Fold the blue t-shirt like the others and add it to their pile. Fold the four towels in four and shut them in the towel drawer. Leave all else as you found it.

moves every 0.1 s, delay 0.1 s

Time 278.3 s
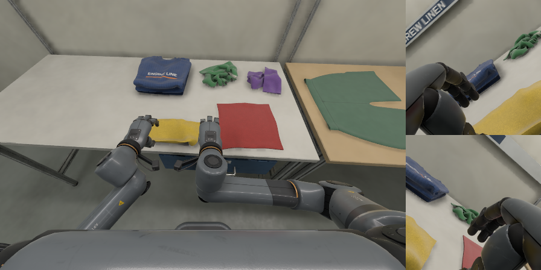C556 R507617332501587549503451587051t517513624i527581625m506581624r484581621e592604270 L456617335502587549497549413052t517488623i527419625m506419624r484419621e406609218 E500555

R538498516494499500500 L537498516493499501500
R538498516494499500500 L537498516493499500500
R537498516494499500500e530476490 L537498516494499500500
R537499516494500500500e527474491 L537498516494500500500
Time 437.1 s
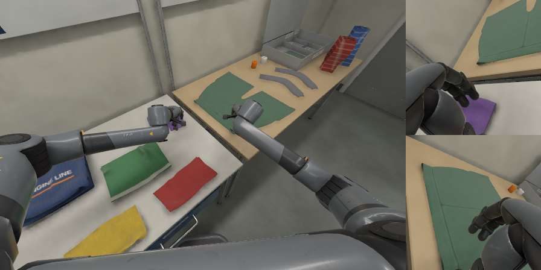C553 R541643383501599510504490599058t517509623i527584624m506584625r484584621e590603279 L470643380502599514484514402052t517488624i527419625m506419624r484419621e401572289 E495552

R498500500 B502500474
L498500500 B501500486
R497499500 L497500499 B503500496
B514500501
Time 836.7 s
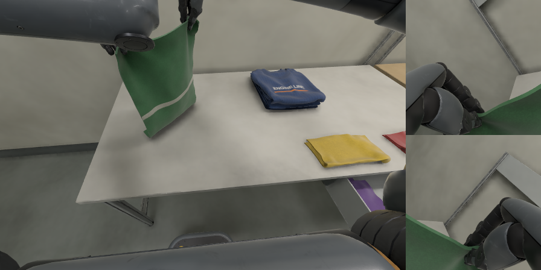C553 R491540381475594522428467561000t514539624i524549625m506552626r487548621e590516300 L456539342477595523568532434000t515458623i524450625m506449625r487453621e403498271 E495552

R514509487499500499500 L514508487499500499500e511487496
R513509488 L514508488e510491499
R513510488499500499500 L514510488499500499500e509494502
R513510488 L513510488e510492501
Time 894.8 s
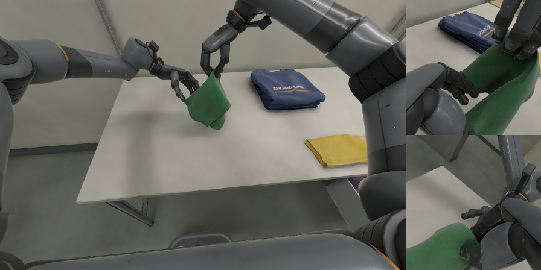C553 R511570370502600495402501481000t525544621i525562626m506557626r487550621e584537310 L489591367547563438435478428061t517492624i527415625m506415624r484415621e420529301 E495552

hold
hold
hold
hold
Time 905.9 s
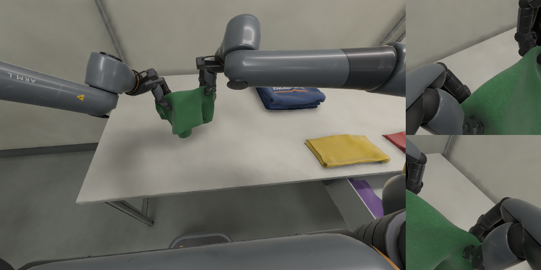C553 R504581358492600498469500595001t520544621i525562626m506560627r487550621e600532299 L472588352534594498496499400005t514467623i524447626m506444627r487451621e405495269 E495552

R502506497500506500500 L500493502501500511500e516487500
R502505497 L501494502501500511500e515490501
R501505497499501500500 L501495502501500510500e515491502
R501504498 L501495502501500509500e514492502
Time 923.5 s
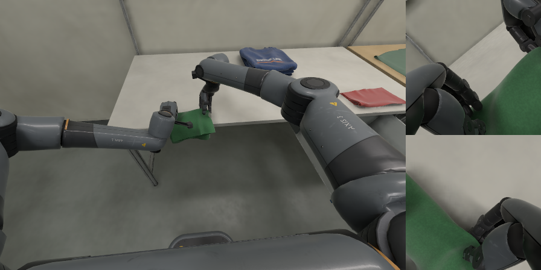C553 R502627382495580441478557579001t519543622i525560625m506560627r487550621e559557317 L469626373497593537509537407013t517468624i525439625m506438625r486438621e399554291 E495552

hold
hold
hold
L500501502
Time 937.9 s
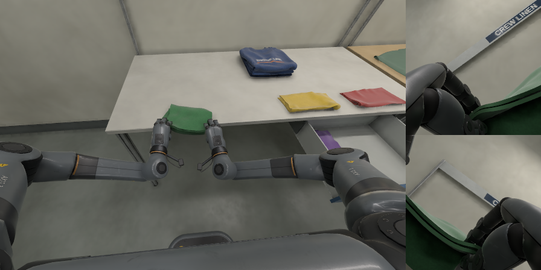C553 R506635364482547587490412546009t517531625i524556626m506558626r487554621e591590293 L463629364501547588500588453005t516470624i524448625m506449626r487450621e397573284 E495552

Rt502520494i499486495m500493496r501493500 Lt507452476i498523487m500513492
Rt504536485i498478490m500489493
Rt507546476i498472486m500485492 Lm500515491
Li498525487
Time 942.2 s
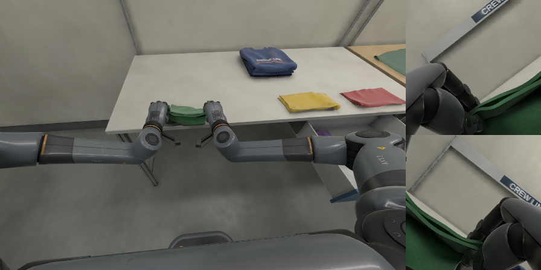C553 R505617371486570570486429569003t516536624i524554626m506557626r487547621e598576296 L463614369501569572499572431001t516465624i524447625m506447626r487452621e390556282 E495552

hold
R500501499501500500500 L500501499501500500500
R500502499503500500500 L500502499504500500500
R501503499506500501500 L500503499506500500500
R501503498508500502500 L500504499508500500500
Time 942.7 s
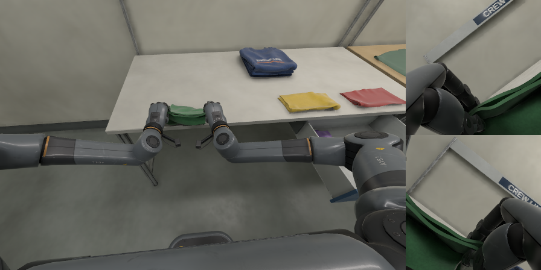C553 R505617370485566573487425565003t516536624i524554626m506558626r487547621e598578295 L463615369501566576499576434001t516465624i524447625m506447626r487452621e391558282 E495552

R501505498510500502500 L500504498510500500500
R500505498511500502500e495508500 L500505497511500500500
R500505498511499502500e494507501 L500505498511500500500
R500505498511499502500m500482491e494508500 L500506499511500500500
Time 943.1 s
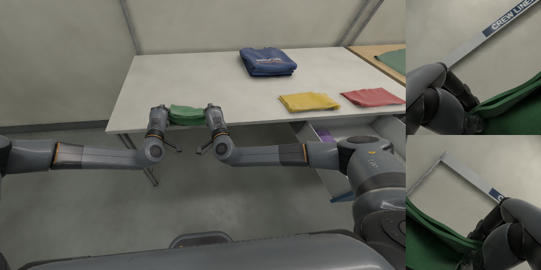C553 R505619370483554583489416552003t516537623i524554626m506558627r487547621e596581295 L462616368501553585500585447001t516465624i524447625m506447627r487452621e393564283 E495552

R501506498511500502500e493510499 L500505498511500500500
R500506498511500502500e492510500 L500505498510500500500
R500505498510500502500e491509501 L500505499510500500500e509511505
R500504499509500502500 L500505499509500500500
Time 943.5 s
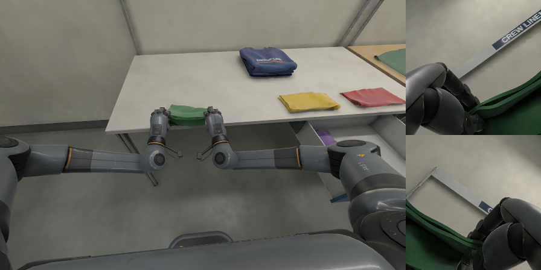C553 R505621369481539590492408538002t516537623i524555626m506558627r487547621e592585295 L462618368501539592500592461001t516464624i524447626m506447627r487452621e396569285 E495552

R501503499507500501500 L500504499507500501500m500518490
R500502499505500501500 L500503499505500501500
R500501499 L501500499503500500500
Li498528486
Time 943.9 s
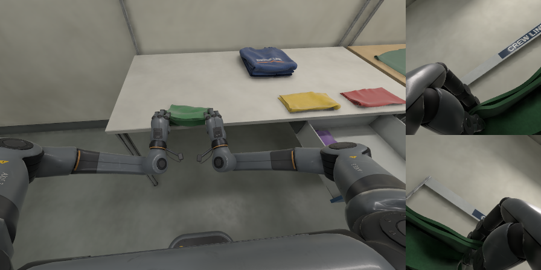C553 R505621369481531593494405531002t516538623i524555626m506558627r487547621e590587295 L463619367500531595500595469001t516464624i524447626m506446627r487452621e398572286 E495552

hold
hold
R500498501t506538480i498472486m500483491r500502500
R500497501t503523490i499486494m500492494r499509501
R500496501t501499499i501505499m500505498r499516501
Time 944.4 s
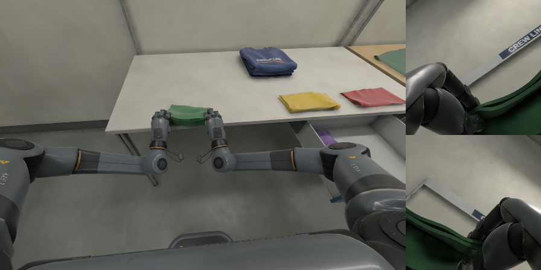C553 R505621369481532593494405531003t516537623i524555626m506559627r487548621e590587295 L463619367500531595500595469001t516464624i524447626m506447627r487452621e398572286 E495552

R500496501t500487500i501512499m500511498r498519501
R500496502t501485500i502517499m500510498r499511499
R500496501t501485500i501513498r499508499
R500496501t500494500i500505499
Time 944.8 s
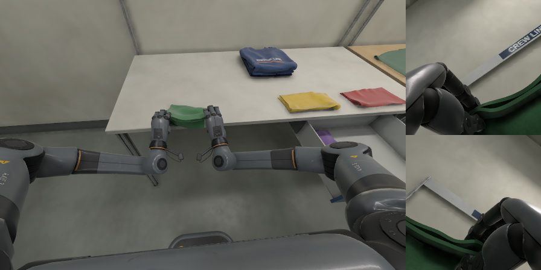C553 R505619370481532593493405531027t517526623i526569625m506569625r486566621e591586295 L463619367500531595500595469001t516464624i524447626m506447627r487452621e398572286 E495552

R500496501t500500501i500499499m500500501
R499496501i500498500m500499500 L500500500
R499496501501501500500t500502500m500499500
Ri500499501
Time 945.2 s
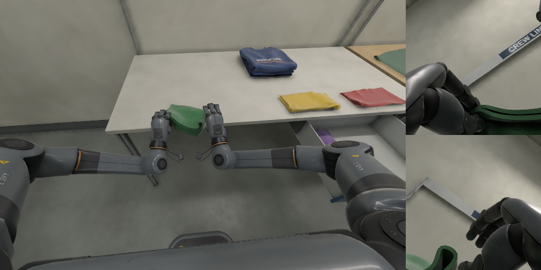C553 R505618370481531593493405531030t517523624i526570624m506570625r485570621e591586295 L463619367500531595500595469001t516464624i524447626m506447627r487452621e398572286 E495552

R500499500500500500500
R501500500
hold
hold
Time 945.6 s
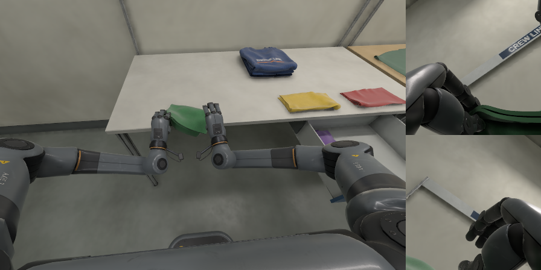C553 R505617370481531593494405530029t517524623i526570625m506570625r485570621e591586295 L463619367500531595500595469001t516464624i524447626m506447627r487452621e398572286 E495552

hold
hold
hold
hold
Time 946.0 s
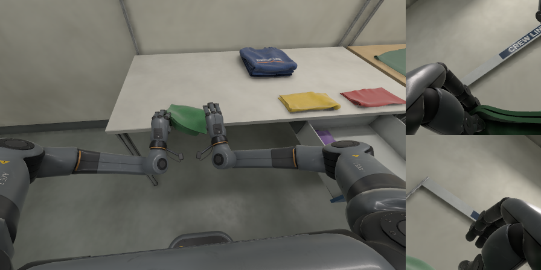C553 R505617370481531593494405530029t517524623i526570625m506570625r485570621e591586295 L463619367500531595500595469001t516464624i524447626m506447627r487452621e398572286 E495552

hold
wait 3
R500500496t500496500i500504500m500504500r500504500
R500500492
R501501488
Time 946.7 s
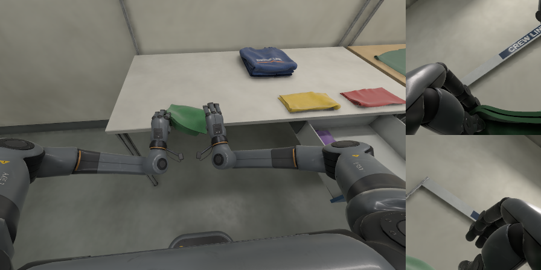C553 R505617369481531593494405530033t517522623i526571625m506572625r485572621e592586295 L463619367500531595500595469001t516464624i524447626m506447627r487452621e398572286 E495552

R502501485
R502502483
R502504482e504501496 Lt507455475
R503505482e503501497
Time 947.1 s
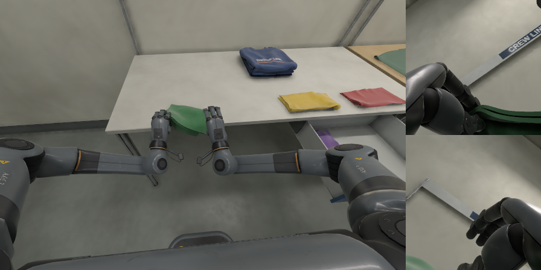C553 R506618363481531593494405531037t517520623i526573625m506574625r485574621e594587293 L463619367500531595500595469001t516464624i524447626m506447627r487452621e398572286 E495552

R502505483
R502506485
R502507485
R502509486
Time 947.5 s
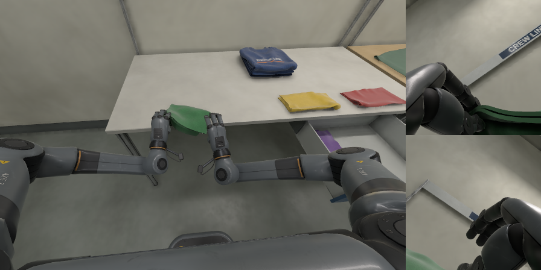C553 R507620356481531593494405530037t517520623i526573625m506574625r485574621e595588291 L463619367500531595500595469001t516464624i524447626m506447627r487452621e398572286 E495552

R502511487
R502513488
R502515489
R502516491
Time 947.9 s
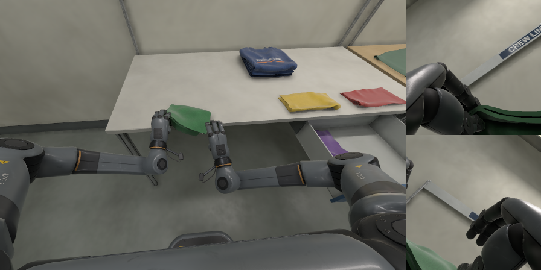C553 R508626350481531593494405531037t517520623i526573625m506574625r485574621e595591288 L463619367500531595500595469001t516464624i524447626m506447627r487452621e398572286 E495552

R502515492
R502512494
R501509496
hold
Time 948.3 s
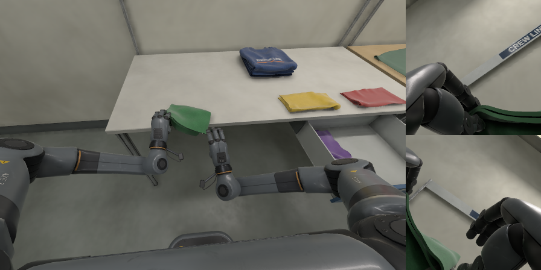C553 R509632347481531593494405530037t517520623i526573625m506574625r485574621e594594286 L463619367500531595500595469001t516464624i524447626m506447627r487452621e398572286 E495552

R500501499
hold
hold
R499501501
R497503502
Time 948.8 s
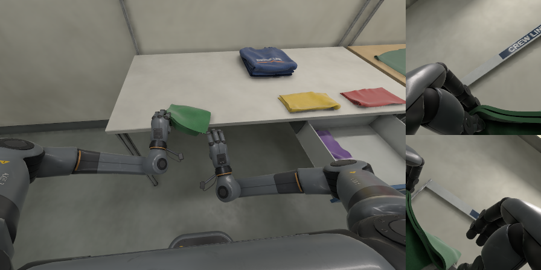C553 R509632346481531593494405530037t517520623i526573625m506574625r485574621e594594286 L463619367500531595500595469001t516464624i524447626m506447627r487452621e398572286 E495552

R494505504
R493506505e490503505
R492507506500499501500
R492507507
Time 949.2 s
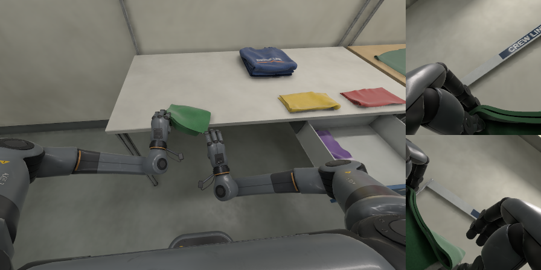C553 R506635348481531593494405530037t517520623i526573625m506574625r485574621e590596288 L463619367500531595500595469001t516464624i524447626m506447627r487452621e398572286 E495552

R493506508500500500500
R493504508
R494503508
R495502509
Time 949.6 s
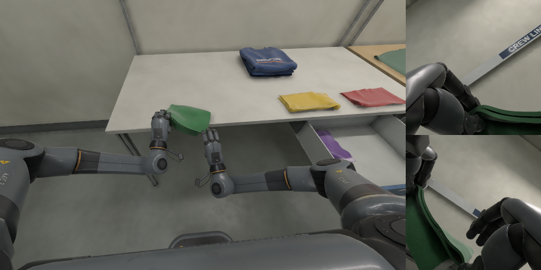C553 R503637352481531593494405530037t517520623i526573625m506574625r485574621e586598289 L463619367500531595500595469001t516464624i524447626m506447627r487452621e398572286 E495552

R496501510
R496500511
R496500511
R497501512
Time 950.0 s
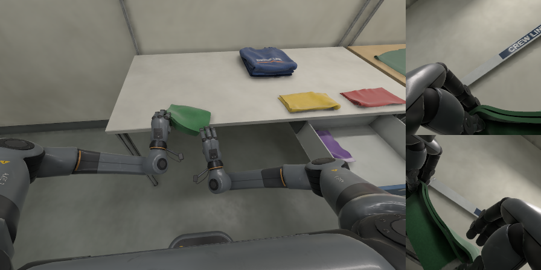C553 R501638356481531593494405530037t517520623i526573625m506574625r485574621e583598290 L463619367500531595500595469001t516464624i524447626m506447627r487452621e398572286 E495552

R498500511
R498499510
R498500508
R499500506
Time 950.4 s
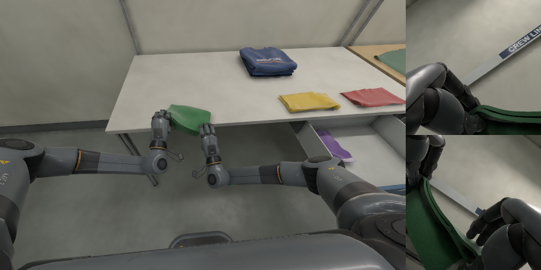C553 R500638361481531593494405530037t517520623i526573625m506574625r485574621e582598291 L463619367500531595500595469001t516464624i524447626m506447627r487452621e398572286 E495552

R500500503
hold
hold
R500499499t500503500i500496500m500497500r500497500
Rt500505500i499494500m500495500r500495500
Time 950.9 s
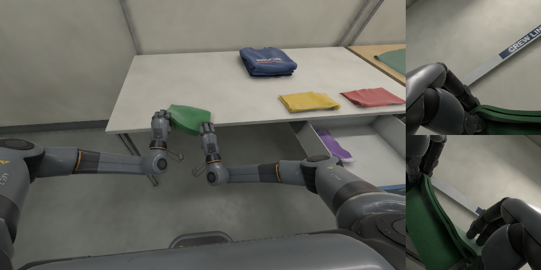C553 R500638362480531593494405530037t517520623i526573625m506574625r485574621e581598292 L463619367500531595500595469001t516464624i524447626m506447627r487452621e398572286 E495552

R501499499i499494500m500495500r500495500
R501499498t500504500i499493499m500495500r500495500
R500499498t500504500i499493499m500495500r500495500
R500499498i499494500m500495500r500495500
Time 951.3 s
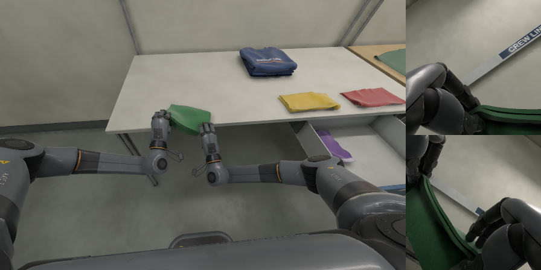C553 R500637362481531593494405530024t517525623i525566625m506568625r486567621e582598291 L463619367500531595500595469001t516464624i524447626m506447627r487452621e398572286 E495552

R500498498t500503500i500496500m500495500r500495500
Rt500504500i500495500m500495500r500495500
R500499499i499494500m500495500r500495500
R500499499t500504500m500495500r500495500
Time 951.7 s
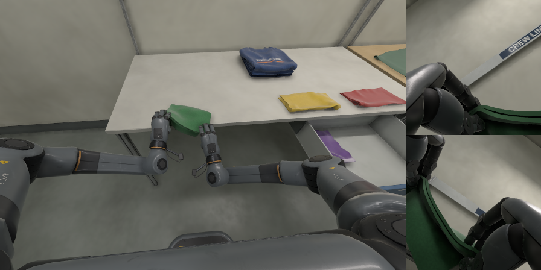C553 R500637361481531593494405530014t517529623i525560625m506561625r486561621e582597291 L463619367500531595500595469001t516464624i524447626m506447627r487452621e398572286 E495552

R500499499t500504500i499494500m500495500r500495500
Rt500504500i499494500m500494500r500494500
Rt500505500i499493499m500494499r500494500
Rt500506500i499493498m500494499r501494500
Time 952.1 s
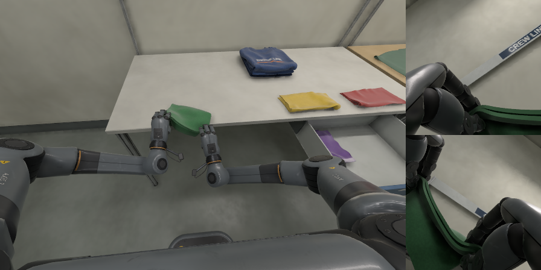C553 R500637361481531593494405530006t517532624i524554626m506556625r487555621e583597291 L463619367500531595500595469001t516464624i524447626m506447627r487452621e399572286 E495552

Rt500507499m500494499r501494500
Rt500502499i500496499m500493499
Rt500506498i500497499m500497498
Rt502522493i499488495m500494496
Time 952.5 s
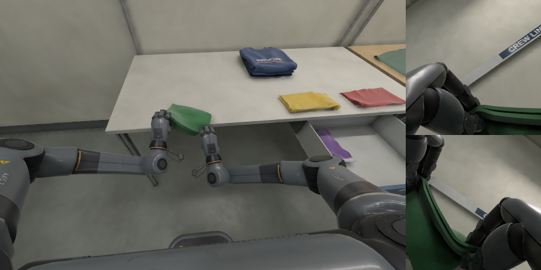C553 R500637361480531593494405530004t517531625i524552625m506552626r487548621e583597291 L463619367500531595500595469001t516464624i524447626m506447627r487452621e399572286 E495552

Rt504537484i498481491m500491494
Rt507546476i498476487m500486492
hold
hold
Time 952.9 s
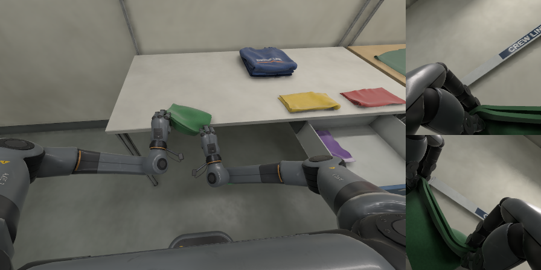C553 R500637361480531593494405530001t517535624i524550625m506554625r487548621e583597291 L463619367500531595500595469001t516464624i524447626m506447627r487452621e399572286 E495552

R501498500
R501496501499500499500
R502494502
R503492502
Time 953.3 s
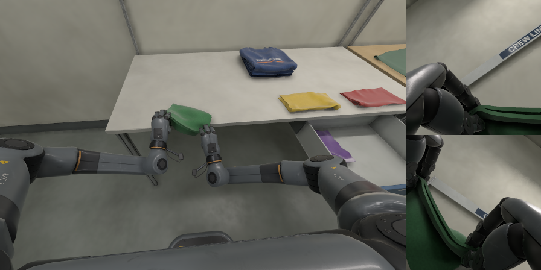C553 R500635361481532593493405531001t517535624i524551625m506554625r487548621e584596292 L463619367500531595500595469001t516464624i524447626m506447627r487452621e399572286 E495552

R503490503499501500500e505492504
R502489504498501500500
R502489504498500499500
R503490504
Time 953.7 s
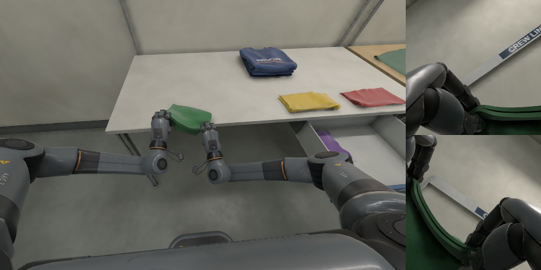C553 R502631362482534592493406533001t517535624i524551625m506554625r487548621e586593293 L463619367500531595500595469001t516464624i524447626m506447627r487452621e399572286 E495552

R503490505498500499500
R503490505496500499500
R503489506496500499500
R502489506496500500500
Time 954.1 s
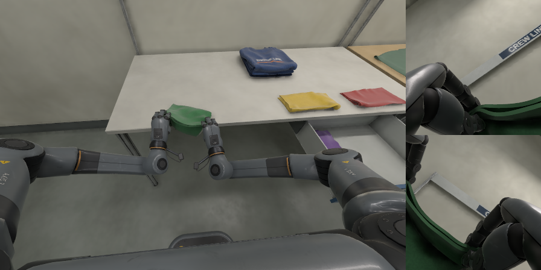C553 R503627364482538591492407537001t517535624i524551625m506554625r487548621e590590293 L463619367500531595500595469001t516464624i524447626m506447627r487452621e399572286 E495552

R502490506496500499500
R503491506496500499500
R502491506496500499500
R502492506496500499500
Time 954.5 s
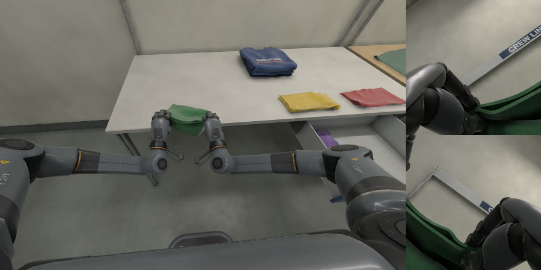C553 R504623367483544588491410543001t517535624i524551625m506554625r487548621e592587294 L463619367500531595500595469001t516464624i524447626m506447627r487452621e399572286 E495552

R501494505
R501496503499500500500
R501498502499500500500
hold
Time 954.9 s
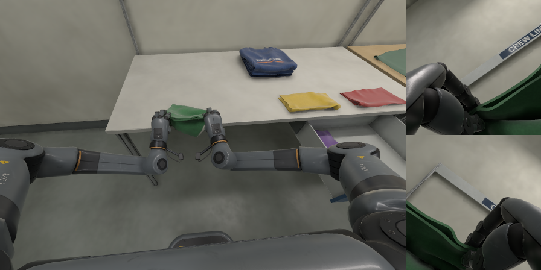C553 R504621369483547587490412546001t517535624i524551625m506554625r487548621e594585294 L463619367500531595500595469001t516464624i524447626m506447627r487452621e399572286 E495552

hold
hold
R500500499 L500501499
R500500498 L500502497
R500501497501500501500 L500504495
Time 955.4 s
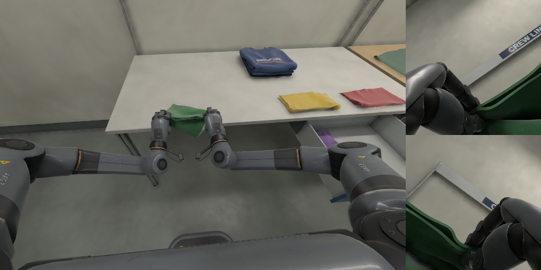C553 R504621369483547587490412546001t517535624i524551625m506554625r487548621e594585294 L463619367500531595500595469001t516464624i524447626m506447627r487452621e399572285 E495552

R501501496502500501500 L500505493
R501502495502500500500 L501507492
R501502495502500500500 L501508492
R500503496502500501500 L501508493
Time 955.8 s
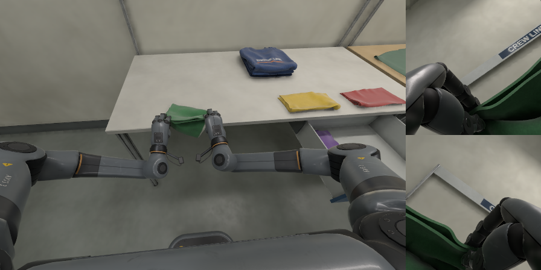C553 R505622367482544588491410543001t517535624i524551625m506554625r487548621e594586293 L463622364500531595500595469001t516464624i524447626m506447627r487452621e399574285 E495552

R500503496502500501500 L501508493
R501503495502500500500e498501501 L500508494501501500500
R501504495502500500500 L500509494
R500504496502500501500 L501509494500500500500
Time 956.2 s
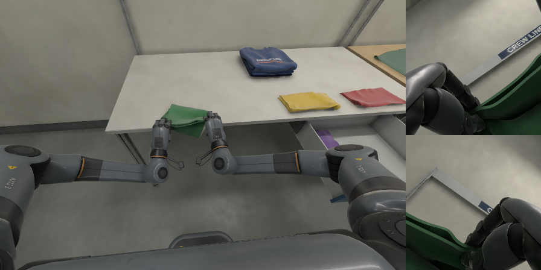C553 R505623365482541589492409540001t517535624i524551625m506554625r487548621e593587293 L463626361501530595500595470001t516464624i524447626m506447627r487452621e399577284 E495552

R500504496502500501500 L501509494
R501504496502500500500 L500508495e503503501
R501504496502500500500 L500508496
R500503497 L500506498
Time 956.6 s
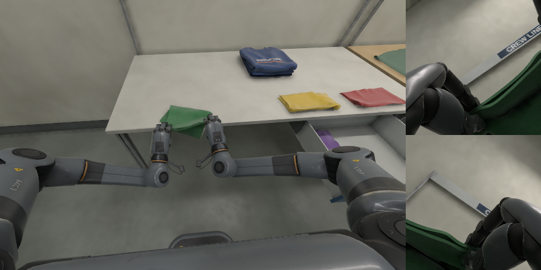C553 R505624363481538591492408537001t517535624i524551625m506554625r487548621e592589293 L463629359501530595500595470001t516464624i524447626m506447627r487452621e401579284 E495552

R500503498 L500505498
hold
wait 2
Lt506459479i498525488m500516491r500499500
Lt503477490i499510495m500503495r499491501
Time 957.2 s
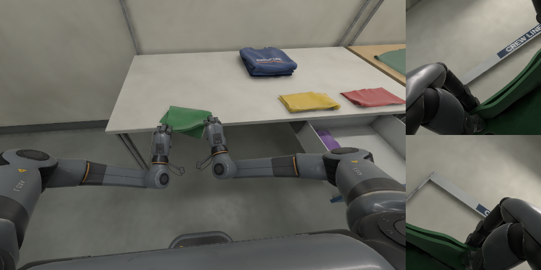C553 R505625363481538591493408537001t517535624i524551625m506554625r487548621e592589292 L463631358501531595500595469001t516464624i524447626m506446627r487452621e401580284 E495552

Lt501502498i501490499m500489498r498481501
Lt501514499i502482499m500486499r498479500
Lt501516500i502482499m500484499r499485500
Lt500514500i501487499r499492499
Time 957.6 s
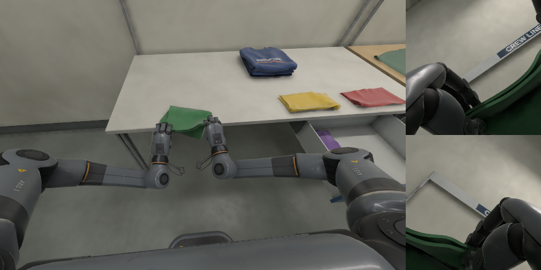C553 R505625363481538591493408537001t517535624i524551625m506554625r487548621e592589292 L463631358501531595500595469026t517474623i526431625m506432625r485431622e401580284 E495552

Lt500505500i500496499m500495499
Li500501500m500499500
Lt500499500m500501500
hold
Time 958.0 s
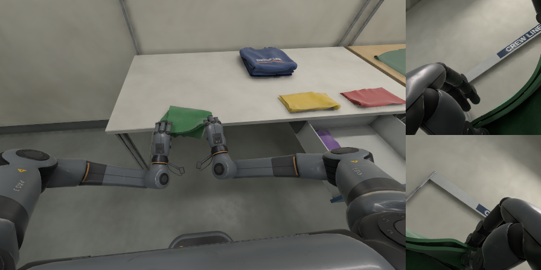C553 R505625363481538591493407537001t517535624i524551625m506554625r487548621e592589292 L463631358501531595500595469035t517479623i526428624m506427624r485428621e401580284 E495552

hold
hold
hold
hold
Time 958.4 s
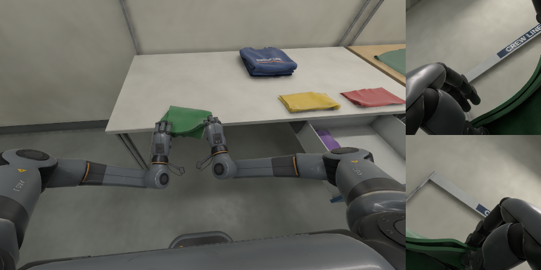C553 R505625363481538591493408537001t517535624i524551625m506554625r487548621e592589292 L463631358501531595500595469034t517479623i526428624m506428624r485428621e401580284 E495552

hold
hold
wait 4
L500501499t500497500i500503500m500504500r500504500
Li500504500m500505500r500505500
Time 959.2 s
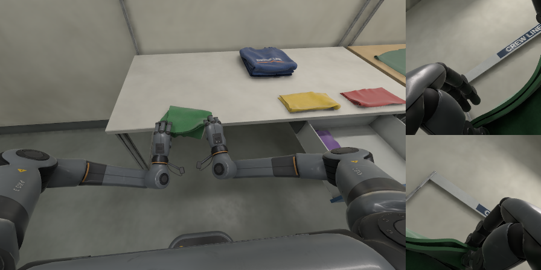C553 R505625363481538591493408537001t517535624i524551625m506554625r487548621e592589292 L463631358501531595500595469033t517478623i526429625m506429624r485429621e401580284 E495552

L500501498t500497500i500504500r500505500
L501501498t500497500i500504500m500505500r500505500
Li500504500m500505500r500505500
L500501499t500497500i500504500m500505500r500505500
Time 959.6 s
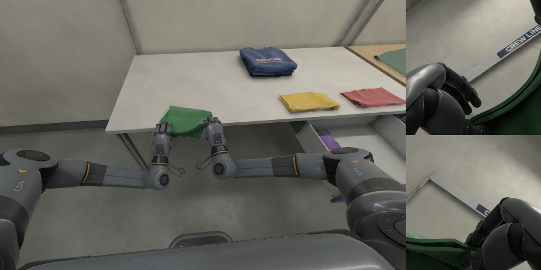C553 R505625363481538591493407537001t517535624i524551625m506554625r487548621e592589292 L464631358501531595500595469023t517474623i525434625m506435624r486435621e401580283 E495552

L500501498t500497500i500504500m500505500r500505500
L500501498t500497500i500505500m500505500r500505500
L500501498t500497500i500505500m500505500r500505500
Lt500497500i500505500m500505500r500505500
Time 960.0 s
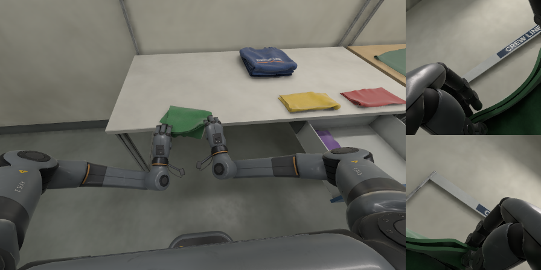C553 R505625363481538591493408537001t517535624i524551625m506554625r487548621e592589292 L463632357501531595500595469014t517471623i525440625m506441625r486442621e401581283 E495552

Lt500497500i500505500m500505500r500505500
Lt500496500i500505500m500505500r500505500
Lt500496500i500505500m500505500r500505500
Lt500496501i499505500m500505500r500505500
